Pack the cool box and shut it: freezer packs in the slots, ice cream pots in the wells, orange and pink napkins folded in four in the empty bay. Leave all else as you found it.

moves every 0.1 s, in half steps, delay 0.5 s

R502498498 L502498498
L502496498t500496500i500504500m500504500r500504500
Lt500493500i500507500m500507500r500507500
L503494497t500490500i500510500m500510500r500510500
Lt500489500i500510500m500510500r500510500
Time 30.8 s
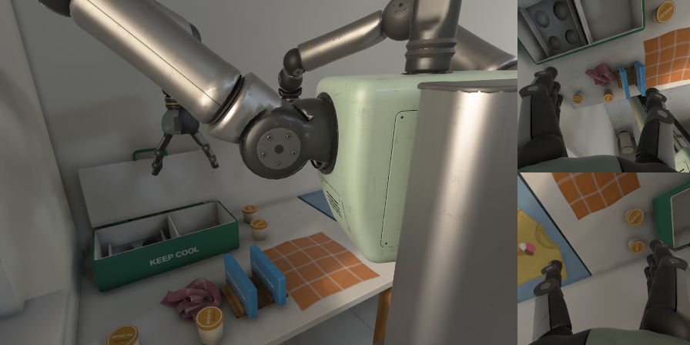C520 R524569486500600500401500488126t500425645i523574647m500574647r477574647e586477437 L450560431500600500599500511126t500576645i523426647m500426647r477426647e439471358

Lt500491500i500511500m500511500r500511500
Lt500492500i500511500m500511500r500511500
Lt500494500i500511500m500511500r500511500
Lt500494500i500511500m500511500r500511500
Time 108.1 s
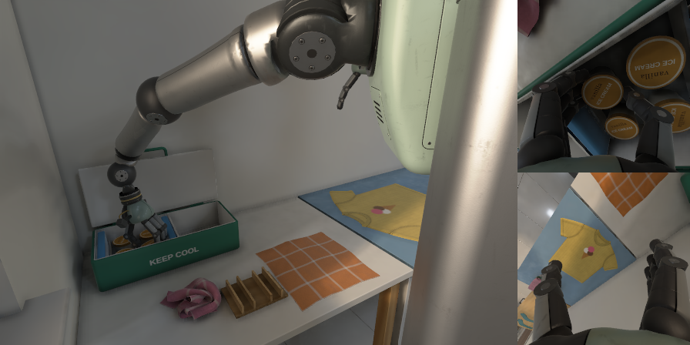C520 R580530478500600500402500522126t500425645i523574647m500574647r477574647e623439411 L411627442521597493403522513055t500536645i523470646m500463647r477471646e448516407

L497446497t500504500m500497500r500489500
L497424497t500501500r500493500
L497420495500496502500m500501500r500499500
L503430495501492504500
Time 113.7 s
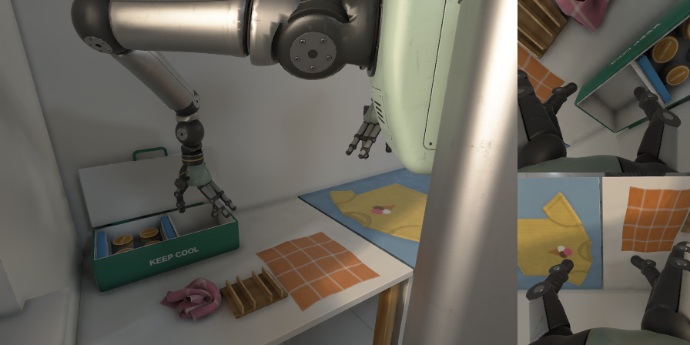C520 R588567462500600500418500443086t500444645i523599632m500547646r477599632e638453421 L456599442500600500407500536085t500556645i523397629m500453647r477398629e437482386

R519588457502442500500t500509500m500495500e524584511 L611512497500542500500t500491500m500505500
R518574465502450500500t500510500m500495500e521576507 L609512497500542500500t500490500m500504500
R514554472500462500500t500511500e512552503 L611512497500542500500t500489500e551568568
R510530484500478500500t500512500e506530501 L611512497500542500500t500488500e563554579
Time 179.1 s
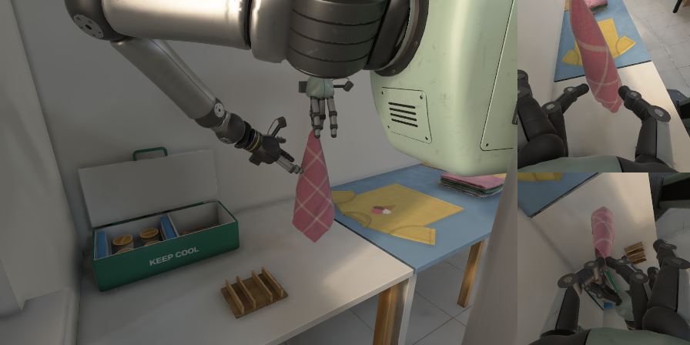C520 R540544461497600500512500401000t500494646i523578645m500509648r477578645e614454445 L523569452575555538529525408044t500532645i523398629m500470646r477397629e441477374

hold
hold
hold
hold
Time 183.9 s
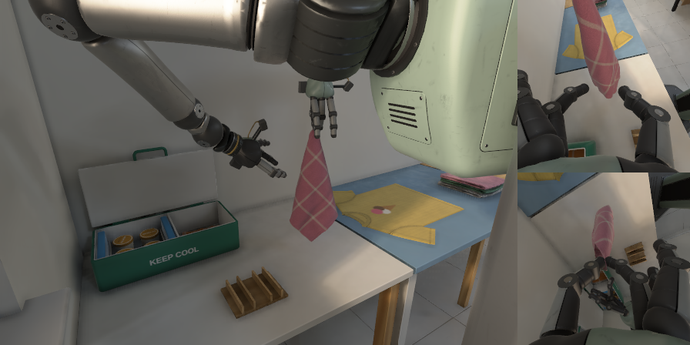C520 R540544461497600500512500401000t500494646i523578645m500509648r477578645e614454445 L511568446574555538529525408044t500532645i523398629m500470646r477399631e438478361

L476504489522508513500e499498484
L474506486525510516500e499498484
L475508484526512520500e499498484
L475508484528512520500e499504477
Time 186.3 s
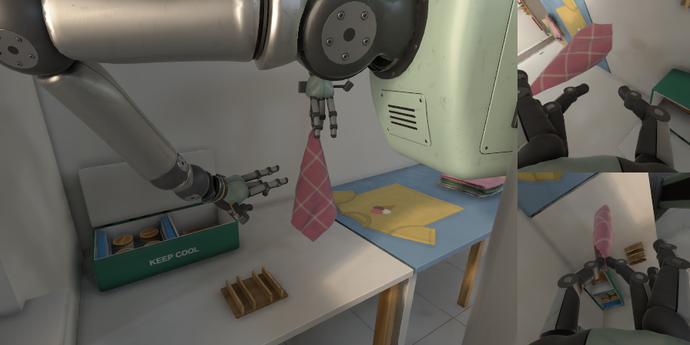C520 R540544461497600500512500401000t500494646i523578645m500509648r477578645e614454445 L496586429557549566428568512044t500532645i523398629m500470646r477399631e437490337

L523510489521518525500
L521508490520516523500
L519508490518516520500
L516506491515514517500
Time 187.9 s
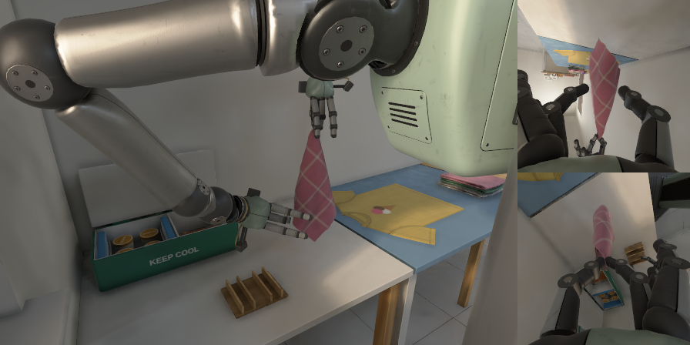C520 R540544461497600500512500401000t500494646i523578645m500509648r477578645e614454445 L508595424558547567424500565044t500532645i523398629m500470646r477399631e438499340

hold
hold
hold
hold
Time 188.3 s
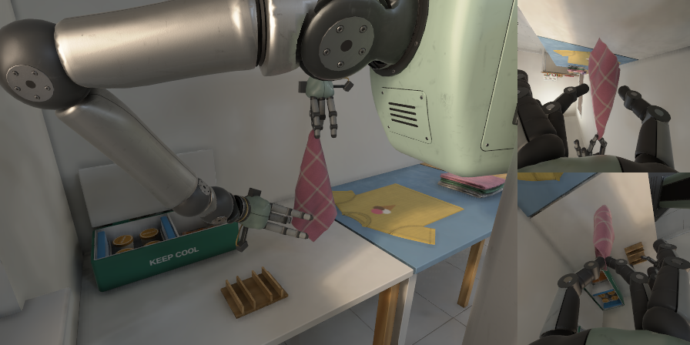C520 R540544461497600500512500401000t500494646i523578645m500509648r477578645e614454445 L508595424558547567424500565044t500532645i523398629m500470646r477399631e438499340

hold
R501498496500480500500 L499500504500504500500
R495498495500458500500 L496502507500508500500
R491498492500444500500 L496500509502510498500
R490498490502436500500 L496502509502508498500
R490498492502434502500 L496500509500508498500
R490498492502432500500 L496500509500508500500
R491498492502432500500 L497500512502508500500
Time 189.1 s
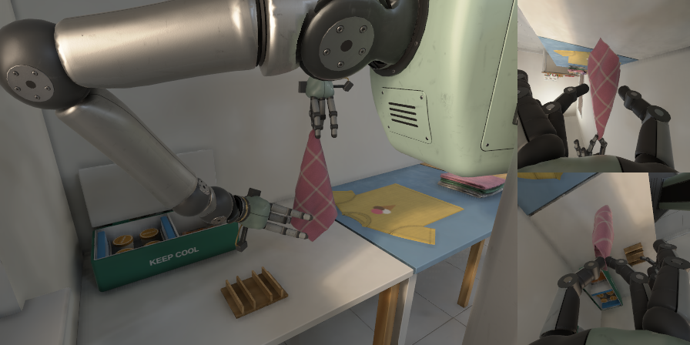C520 R540544461497600500518500402000t500494646i523578645m500508648r477578645e613453445 L508595424558547566425500566044t500532645i523398629m500470646r477399631e438499340

R491498492502432502500 L496502511502510498500
R490498490502432502500 L495502513500512498500
R490498492502434500500e474482476 L495504515500512498500
R490498492502432500500 L495502515502512498500
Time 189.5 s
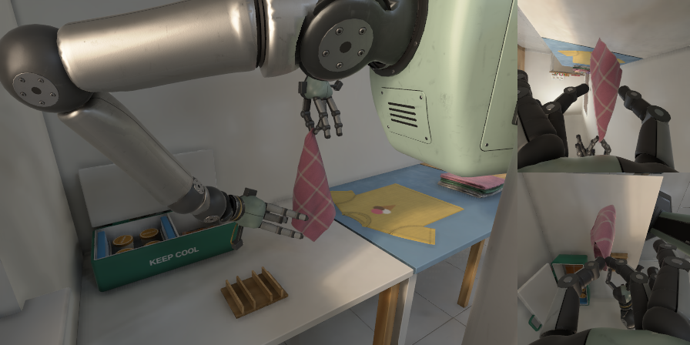C520 R537544459497600500560501420000t500494646i523578645m500508648r477578645e611450443 L506595426563546563429501571044t500532645i523398629m500470646r477399631e437500341

R490498490502432500500 L493502515502514498500
R490498490502434500500 L493502515500514500500
R489496494500434500500 L495502515500512500500
R489496494500432500500 L495502513502510498500
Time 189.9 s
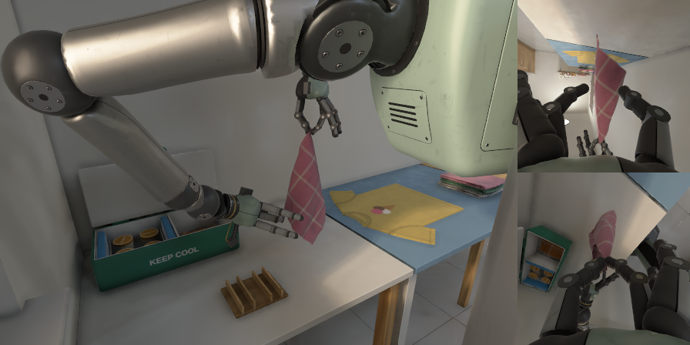C520 R535544458497600500592503461000t500495646i523578645m500508648r477578645e608447439 L505596429568544558435500576044t500532645i523398629m500470646r477399631e438502343

R491498492502432500500 L496502511502508498500
R492498490502432502500e484498490 L496500509500508500500
R490498490502432502500e485504495 L498500508500506500500
R490498492502432500500e484508497 L498500508500506498500
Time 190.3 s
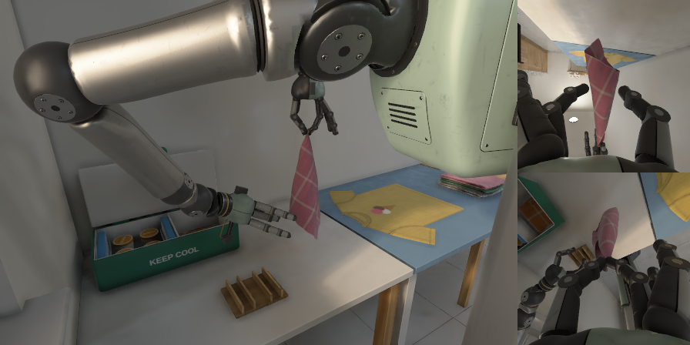C520 R532544456498600500599502511000t500495646i523578645m500509648r477578645e603443434 L503597433574543551443500582044t500532645i523398629m500470646r477399631e438505347

R491498492502434500500e483506492 L498500508502506498500
R493498492500446500500e486508497 L498500508502506500500
R495498493500458500500e488508499 L499500506500506500500
R499500496500478500500 L500498502500504500500
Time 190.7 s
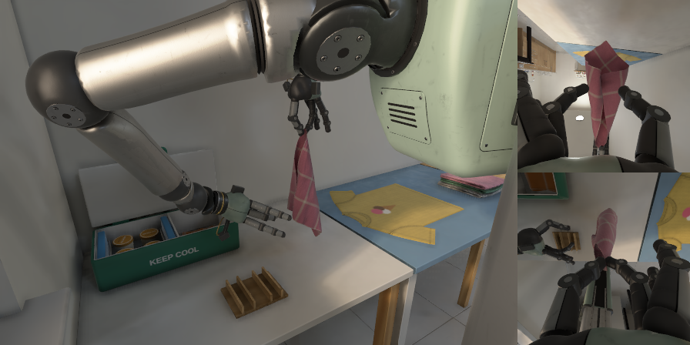C520 R529544455498600499581502559000t500495646i523578645m500508648r477578645e600441431 L502598436578542546449500586044t500532645i523398629m500470646r477399631e438507350

hold
hold
R503496497502500502500
hold
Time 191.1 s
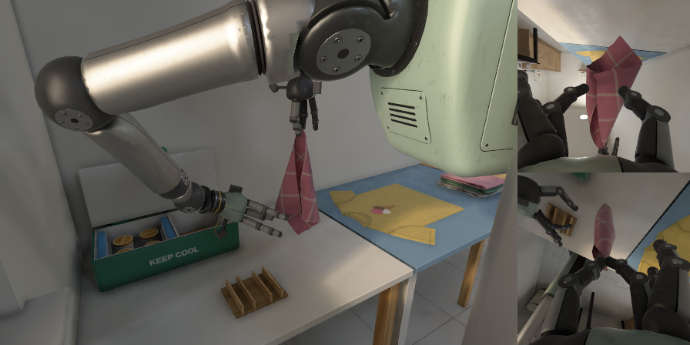C520 R526544454498600499544502590000t500495646i523578645m500508648r477578645e598442430 L501598438580541543453500588044t500532645i523398629m500470646r477399631e438508352

R502498498500500500500
hold
R502498498
hold
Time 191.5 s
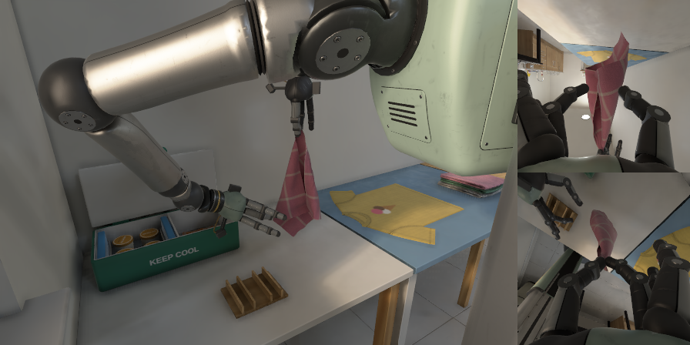C520 R526544453498600499535502594000t500495646i523578645m500508648r477578645e597442430 L501598438581541542454500589044t500532645i523398629m500470646r477399631e439509353

L502498498
hold
R504498499
hold
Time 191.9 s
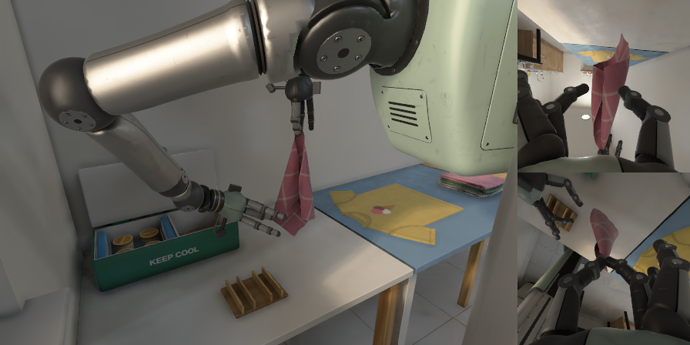C520 R526544453498600499535501594000t500495646i523578645m500508648r477578645e597442430 L501598438581541542454500589044t500532645i523398629m500470646r477399631e439509353

R504498499
hold
hold
hold
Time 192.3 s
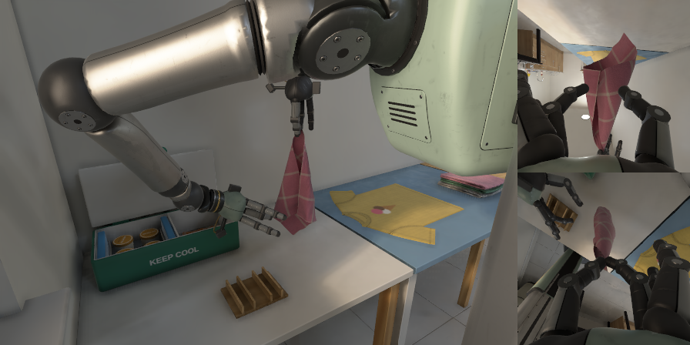C520 R526544453498600499535501594000t500495646i523578645m500508648r477578645e597442430 L501598438581541542454500589044t500532645i523398629m500470646r477399631e439509353

hold
hold
hold
hold
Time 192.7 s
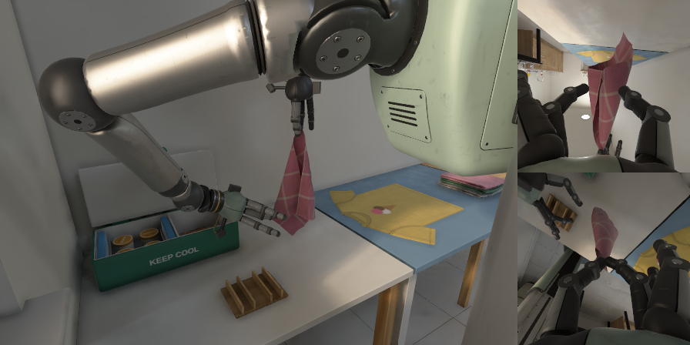C520 R526544454498600499535501594000t500495646i523578645m500508648r477578645e597442430 L501598438581541542454500589044t500532645i523398629m500470646r477399631e439509353

hold
hold
hold
hold
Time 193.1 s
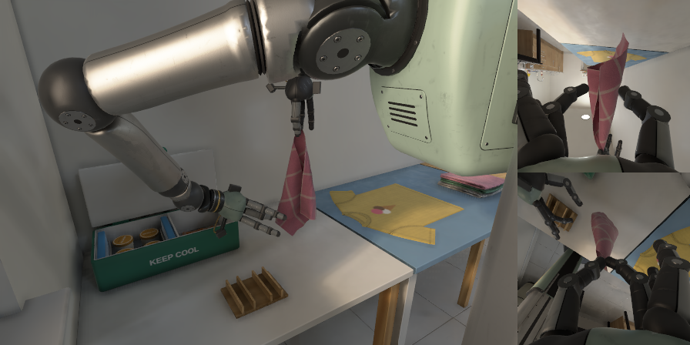C520 R526544454498600499535501594000t500495646i523578645m500508648r477578645e597442430 L501598438581541542454500589044t500532645i523398629m500470646r477399631e439509353

hold
hold
hold
hold
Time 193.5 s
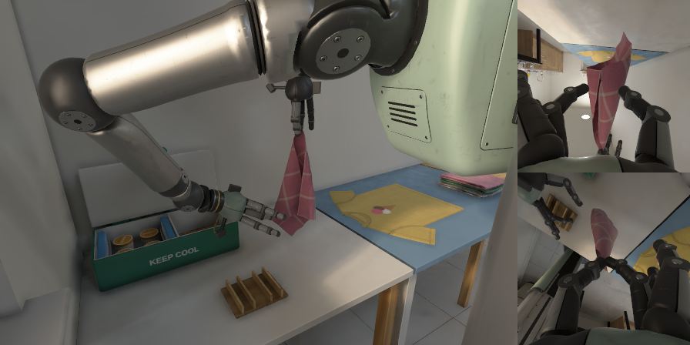C520 R526544454498600499535501594000t500495646i523578645m500508648r477578645e597442430 L501598438581541542454500589044t500532645i523398629m500470646r477399631e439509353

hold
hold
hold
hold
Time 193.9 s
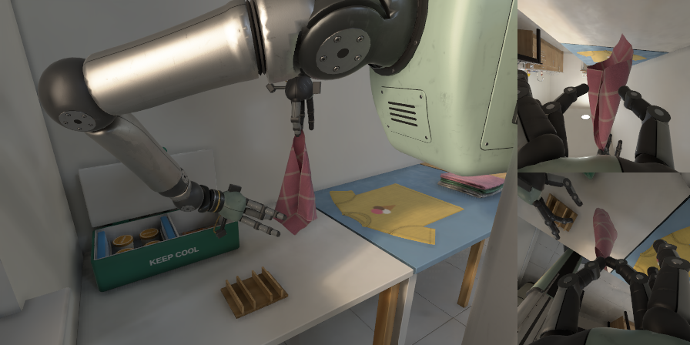C520 R526544454498600499535501594000t500495646i523578645m500508648r477578645e597442430 L501598438581541542454500589044t500532645i523398629m500470646r477399631e439509353

hold
hold
hold
hold
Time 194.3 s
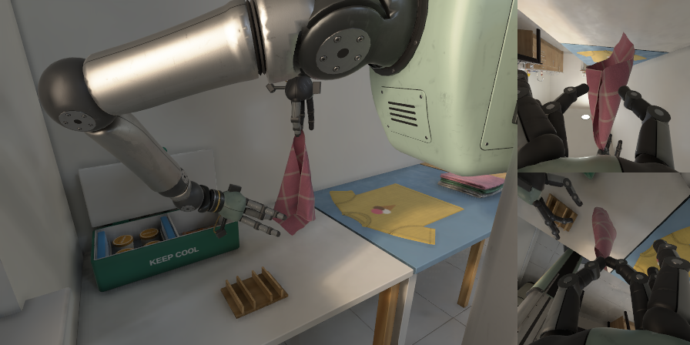C520 R526544454498600499535501594000t500495646i523578645m500508648r477578645e597442430 L501598438581541542454500589044t500532645i523398629m500470646r477399631e439509353

hold
hold
hold
L514480501501502496500t500497500m500503500
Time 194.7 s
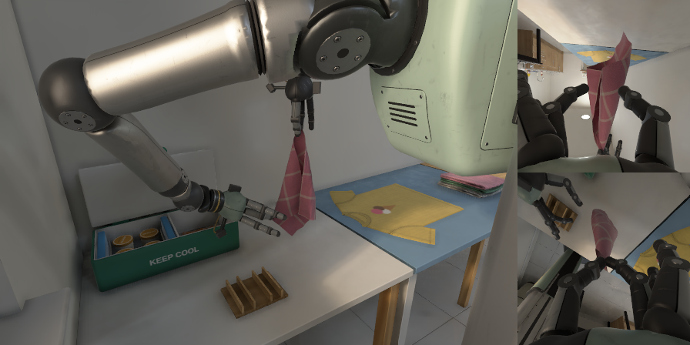C520 R526544454498600499535501594000t500495646i523578645m500508648r477578645e597442430 L501598438581541542454500589044t500532645i523398629m500470646r477399631e439509353

L526460502503502495500t500493500m500506500
L538440502506504491500t500490500m500509500
L546426504506504489500t500489500m500511500
L550418505507506487500t500498499i500500501m500503499r500499499
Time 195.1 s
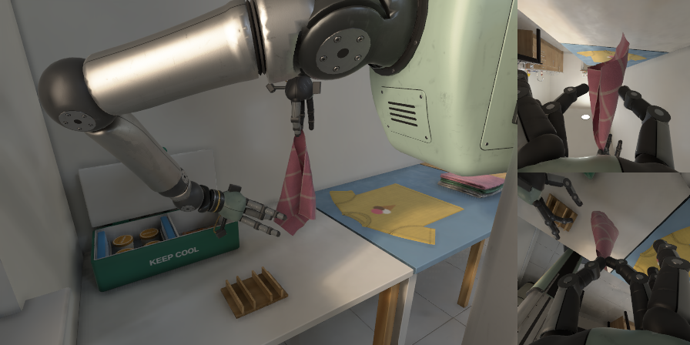C520 R526544454498600499535501594000t500495646i523578645m500508648r477578645e597442430 L501598438581541542454500589044t500532645i523398629m500470646r477399631e439509353

L552420505507506487500t500492498i500503503m500511497r500501501
L549436509504504489500t500498500i500500501m500501500r500498498
L547456510504502491500t500497501m500502502r500498498
L547474512t500498500m500502500
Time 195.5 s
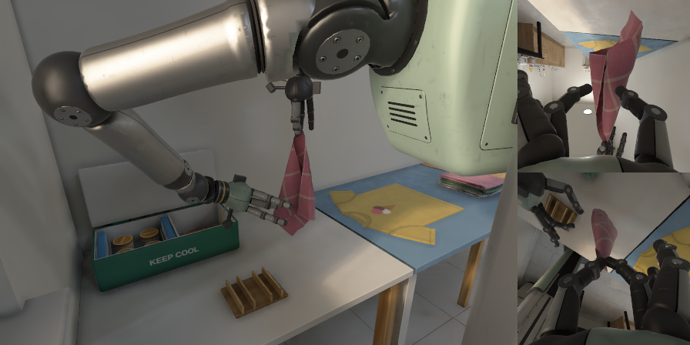C520 R526544454498600499535501594000t500495646i523578645m500508648r477578645e597442430 L507588439584535541456500590031t500525645i523398629m500476646r477399631e438507352

L544486514t500491497i500503502m500513495r500501501
L542494515t500499500i500499499m500501500r500498498
L542498515t500496499i500499499m500506499r500499499
L538498514t500503502m500494503r500497497
